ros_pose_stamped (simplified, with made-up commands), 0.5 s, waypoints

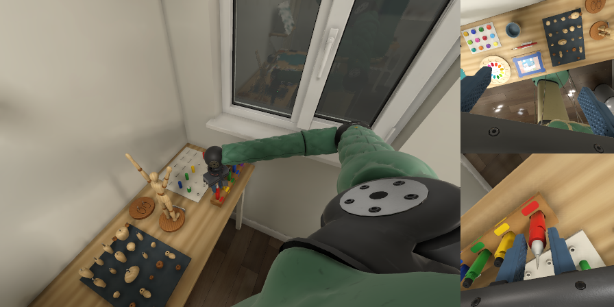R 603 -330 899, 0 0 -100, -8 100 0, 28. L 563 309 1551, 0 0 -100, 0 -100 0, 110. Base. Head -37 43. Camera 128 -49 1652, 58 -43 -69, -60 -80 0
right_pose: {position: {x: 0.6034, y: -0.3298, z: 0.8987}, orientation: {x: -0.038, y: 0.999, z: -0.001, w: 0.001}}
right_gripper: {position: 0.0279}
left_pose: {position: {x: 0.5626, y: 0.3088, z: 1.5509}, orientation: {x: -1.000, y: 0.000, z: 0.001, w: 0.000}}
left_gripper: {position: 0.1100}
base: {forward: 0.0000, left: 0.0000, turn_left: 0.000}
head: {pan: -0.640, tilt: 0.759}

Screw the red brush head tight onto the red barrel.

right_pose: {position: {x: 0.6033, y: -0.3293, z: 0.8985}, orientation: {x: 0.168, y: 0.986, z: -0.001, w: 0.000}}
right_gripper: {position: 0.0169}
left_pose: {position: {x: 0.5622, y: 0.3090, z: 1.5510}, orientation: {x: -1.000, y: 0.000, z: 0.001, w: 0.000}}
base: {forward: -0.0001, left: -0.0001, turn_left: -0.001}
